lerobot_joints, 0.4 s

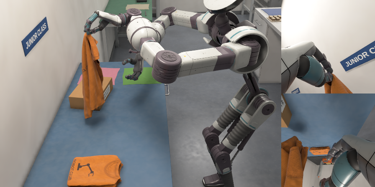R joints 103 68 -93 128 -92 12 18, 659 -79 1078, 67 70 22, -20 46 -87, 60, tips 21 18 153, 30 98 154, 6 98 155. L joints 120 25 -78 106 3 -102 76, 846 29 1369, 77 29 -57, -54 -19 -82, 0, tips 23 -52 153, 31 -70 154, 6 -61 154. Torso joints 455. Base. Camera 759 1588 1892, -9 -86 -51, -99 13 -4
{"right_j1.pos": 103.5, "right_j2.pos": 67.9, "right_j3.pos": -92.7, "right_j4.pos": 128.0, "right_j5.pos": -92.5, "right_j6.pos": 12.2, "right_j7.pos": 18.0, "right_grip.pos": 50, "right_thumb_x.pos": 21.3, "right_thumb_y.pos": 17.7, "right_thumb_z.pos": 153.5, "right_index_x.pos": 29.7, "right_index_y.pos": 98.0, "right_index_z.pos": 154.4, "right_middle_x.pos": 5.7, "right_middle_y.pos": 98.3, "right_middle_z.pos": 154.5, "left_j1.pos": 120.5, "left_j2.pos": 25.4, "left_j3.pos": -77.8, "left_j4.pos": 106.3, "left_j5.pos": 3.4, "left_j6.pos": -101.6, "left_j7.pos": 76.4, "left_grip.pos": 0, "left_thumb_x.pos": 22.6, "left_thumb_y.pos": -51.9, "left_thumb_z.pos": 153.0, "left_index_x.pos": 30.7, "left_index_y.pos": -69.9, "left_index_z.pos": 153.8, "left_middle_x.pos": 5.9, "left_middle_y.pos": -61.1, "left_middle_z.pos": 153.8, "t1.pos": 454.6, "forward.pos": 0.0, "left.pos": 0.0, "turn_left.pos": 0.0}

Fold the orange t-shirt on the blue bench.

{"right_j1.pos": 96.2, "right_j2.pos": 66.6, "right_j3.pos": -86.7, "right_j4.pos": 126.9, "right_j5.pos": -81.4, "right_j6.pos": 1.4, "right_j7.pos": 45.7, "right_grip.pos": 51, "right_thumb_x.pos": 21.2, "right_thumb_y.pos": 17.8, "right_thumb_z.pos": 153.5, "right_index_x.pos": 29.7, "right_index_y.pos": 98.2, "right_index_z.pos": 154.4, "right_middle_x.pos": 5.7, "right_middle_y.pos": 98.3, "right_middle_z.pos": 154.6, "left_j1.pos": 120.5, "left_j2.pos": 25.4, "left_j3.pos": -77.8, "left_j4.pos": 106.4, "left_j5.pos": 3.4, "left_j6.pos": -101.6, "left_j7.pos": 76.4, "left_grip.pos": 0, "left_thumb_x.pos": 24.2, "left_thumb_y.pos": -76.6, "left_thumb_z.pos": 142.4, "left_index_x.pos": 29.5, "left_index_y.pos": -55.1, "left_index_z.pos": 147.9, "left_middle_x.pos": 6.5, "left_middle_y.pos": -53.4, "left_middle_z.pos": 149.7, "t1.pos": 454.6, "forward.pos": 0.0, "left.pos": 0.0, "turn_left.pos": 0.0}
